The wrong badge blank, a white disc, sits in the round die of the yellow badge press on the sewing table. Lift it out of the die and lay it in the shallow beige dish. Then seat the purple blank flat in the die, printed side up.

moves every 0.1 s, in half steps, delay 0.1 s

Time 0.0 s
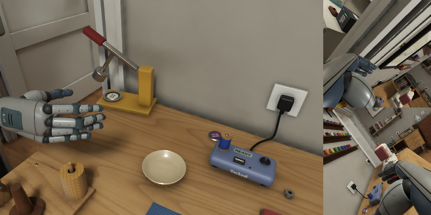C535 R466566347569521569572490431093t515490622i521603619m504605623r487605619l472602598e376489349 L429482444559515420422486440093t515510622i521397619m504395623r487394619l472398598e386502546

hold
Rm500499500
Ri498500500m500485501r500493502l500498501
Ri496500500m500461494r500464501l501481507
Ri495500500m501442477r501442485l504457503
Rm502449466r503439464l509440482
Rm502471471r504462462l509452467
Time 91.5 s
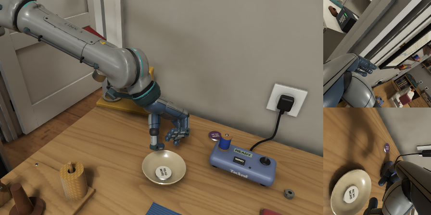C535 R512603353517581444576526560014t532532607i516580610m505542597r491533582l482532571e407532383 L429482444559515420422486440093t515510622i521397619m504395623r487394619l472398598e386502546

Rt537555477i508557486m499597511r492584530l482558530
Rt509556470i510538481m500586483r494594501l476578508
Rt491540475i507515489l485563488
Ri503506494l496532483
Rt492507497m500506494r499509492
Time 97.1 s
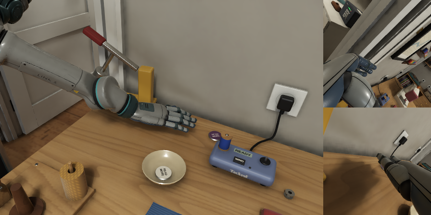C535 R507618387526596510596473511026t556604575i527640592m504650597r482641593l461620582e399534365 L429507444559515420422486440093t515510622i521397619m504395623r487394619l472398598e386527546

R501496498e498486566 L501526503e500526500
Re496496549 L499526502e500528500
Re496504536 L498526499e500526500
Re495506529 L501526498e500524500
Re494508526 L501524498e500524500
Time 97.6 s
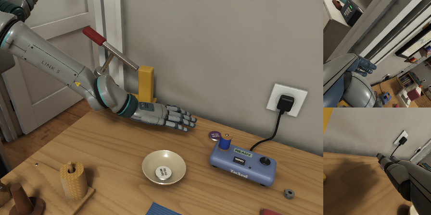C535 R507617387526596510596473510026t556604575i527640592m504650597r482641593l461620582e398533377 L429514444559515420422486440093t515510622i521397619m504395623r487394619l472398598e386534546

Re495510524 L500524500e500526500
Re494510521 L500524500e500524500
Re493510519 L500524500e500524500
Re494512517 L500522500e500524500
Re494512517 L500522500e500522500
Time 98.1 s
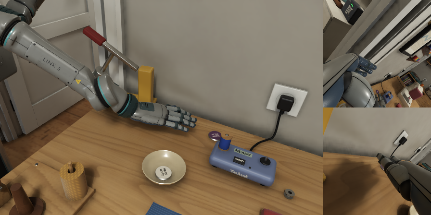C535 R507618387526596510596473510026t556604575i527640592m504650597r482641593l461620582e397537383 L429520444559515420422486440093t515510622i521397619m504395623r487394619l472398598e386540546

Re495510515 L500520500e500520500
Re496510513 L500520500e500518500
Re495510511 L500518500e500518500
Re495510511 L500518500e500518500
Re495510511 L500516500e500516500
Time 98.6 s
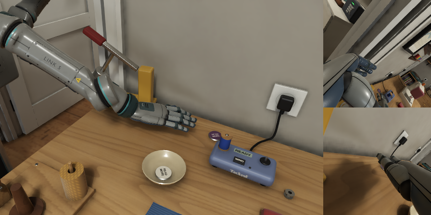C535 R507617387526596510596473510026t556604575i527640592m504650597r482641593l461620582e396539386 L429526444559515420422486440093t515510622i521397619m504395623r487394619l472398598e386546546

Re496510509 L500514500e500516500
L500514500e500514500
L500512500e500512500
R500500500 L500510500e500510500
L500510500e500510500
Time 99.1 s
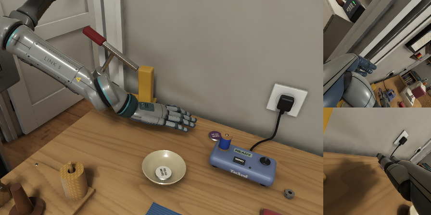C535 R507617387526596510596473510026t556604575i527640592m504650597r482641593l461620582e395542388 L429529444559515420422486440093t515510622i521397619m504395623r487394619l472398598e386549546

L500508500e500508500
L500506500e500506500
L500504500
L500504500
hold
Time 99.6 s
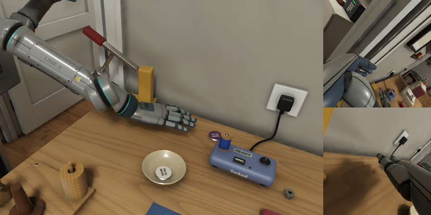C535 R507617387526596510596473510026t556604575i527640592m504650597r482641593l461620582e394543389 L429530444559515420422486440093t515510622i521397619m504395623r487394619l472398598e386551546

hold
R528510512498500499500e518530509
R557520524e535562515
R568530520e544584511
R567532509e541596503
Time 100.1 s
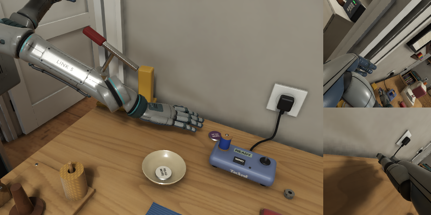C535 R517621390526596509596473511026t556604575i527640592m504650597r482641593l461620582e401554391 L429531444559515421422486439093t515510622i521397619m504395623r487394619l472398598e386551546

R551532505e533590496
R535532506e521574493
R521528504e512550493
R511522501e504528493
R504514500
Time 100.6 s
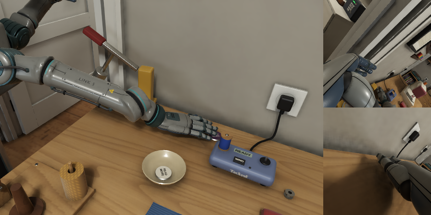C535 R526629391526596509596473511026t556604575i527640592m504650597r482641593l461620582e406572389 L429531444559515420422486440093t515510622i521397619m504395623r487394619l472398598e386551546

R500512500
R500508500
Rm500498502r500499501
hold
Rm500498501r500499502
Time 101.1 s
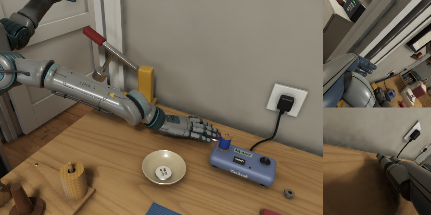C535 R526630391527596509595472511026t556604575i527640592m504651596r482642592l461620582e406573389 L429531444559515420422486440093t515510622i521397619m504395623r487394619l472398598e386551546

Rr500499502
R494502499m500499502r500499501
R487502498m500497504
R477502497m500498502
R466502497m500498502r500499502
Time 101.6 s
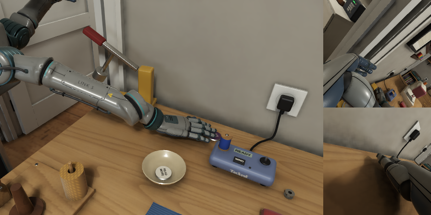C535 R523630390527596509595472511026t556604575i527640592m504650596r482642592l461620582e405567390 L429531444559515420422486440093t515510622i521397619m504395623r487394619l472398598e386551546

R453502495m500498502r500498502
R445504495m500499502r500499502
R436504495e468430444
R428506496501502503500m500498503e463440412
R426506497r500500501e458462392
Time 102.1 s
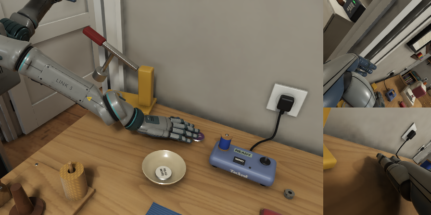C535 R508630389528596509595471510026t556604575i527640592m504651596r482642592l461620582e397549375 L429531444559515420421486440093t515510622i521397619m504395623r487394619l472398598e386551546

R425506498r500499502e457484389
R427506499501498503500e458496405
R431506499m500498502e460498427
R439506497r500499500e466498447
R448506497m500498502e471496463
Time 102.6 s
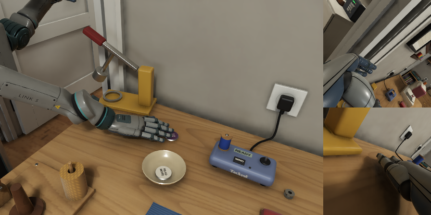C535 R489630389528596509595471510026t556604575i527640592m505650597r482642593l461620582e385547349 L429531444558515420421486440093t515510622i521397619m504395623r487394619l472398598e386551546

R461508498e480496477
R473506500e487496487
R485504499r500499501e493494496
R494500499m500497503e496492504
R498488499e495484511
